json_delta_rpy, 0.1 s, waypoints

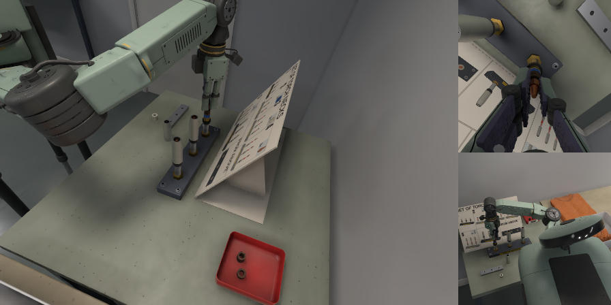R 612 291 153, 0 0 -100, -80 59 0, 10. Base. Camera 899 -192 526, -26 65 -71, 86 49 14

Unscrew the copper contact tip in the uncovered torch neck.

{"arm": {"position": {"x": -0.2, "y": -0.6, "z": -0.2}, "rotation": {"roll": 0.0, "pitch": 0.1, "yaw": 39.7}, "grip": 0.00}, "base": {"forward": -0.3, "left": -0.1, "turn_left": 0.0}}
